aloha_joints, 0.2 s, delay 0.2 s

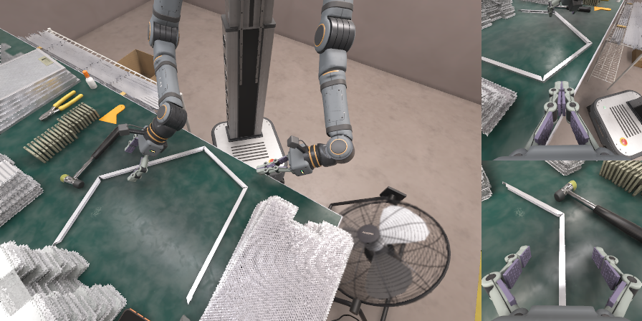R joints -10 21 95 -28 -80 -88, 402 -495 787, 13 -74 -66, -99 -14 -4, 106. L joints 37 -11 31 50 -83 70, 509 -90 802, -21 -83 -51, -97 25 0, 0. Torso joints 755. Camera 879 -245 1436, -54 13 -83, 20 98 1
[0.648, -0.199, 0.546, 0.873, -1.442, 1.224, 0.00, -0.175, 0.373, 1.656, -0.481, -1.397, -1.536, 1.00, 0.755]

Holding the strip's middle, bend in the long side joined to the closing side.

[0.663, -0.212, 0.521, 0.853, -1.430, 1.217, 0.00, -0.166, 0.340, 1.628, -0.546, -1.388, -1.569, 1.00, 0.755]
